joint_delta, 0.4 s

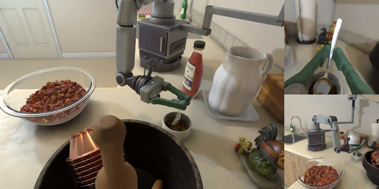R joints -20 83 87 105 88 16, 372 361 130, -9 100 1, 99 9 -10, 7. Camera 732 530 432, -60 -54 -59, -67 74 1

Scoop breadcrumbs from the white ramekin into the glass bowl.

R456476593647510380493
